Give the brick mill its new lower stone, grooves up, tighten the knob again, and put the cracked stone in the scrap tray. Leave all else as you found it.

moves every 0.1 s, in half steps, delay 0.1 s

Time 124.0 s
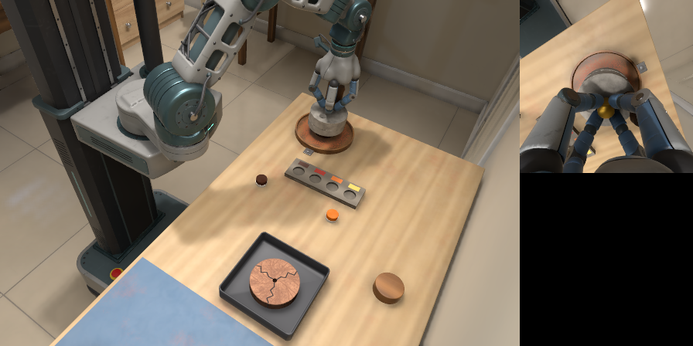C547 R558669471500600500588500452018t500481657i518500657m500518658r481500657e502575435

R499500498500616500500
R499500498500616500500
R499500498500616500500
R499500498500616500500
R499500498500616500500e499504498
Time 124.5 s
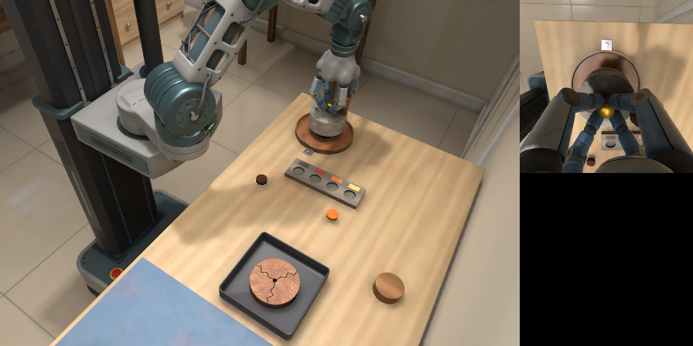C547 R558670471501600499502499400018t500481657i518500657m500518658r481500657e502574436

R499500498502616499500
R499500498502616499500t500534476i451499457r548499457
R500500500500590500500i451499457r548499457
R500500500500546500500i451499457r548499457
Rt500532479i453499461m501454461r546499461
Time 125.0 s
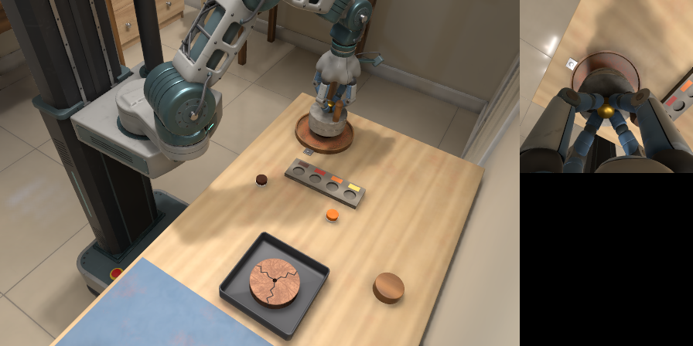C547 R558670470500600499428499431018t500481657i518500657m500518658r481500657e502574436

Rt500533478i453499460m501454459r547499460
Rt500534477i451499458m501452457r548499458
Ri451499457r548499458
Ri451499457r548499458
Ri451499458r548499458
Ri451498458r548498458
Ri451498458m501452457r548498458
Ri451498458m501452457r548498458
Ri451498458m501452457r548498458
Ri451498457m501452457r548498457
Rt500527484i460498471m501460470r540498471
R500502500500498500500t500510495i485499492m500485492r515499492
R500502500500496500500t500499500i501500500m500501500r499500500
R500502500500494500500t500497500i503500500m500503500r497500500
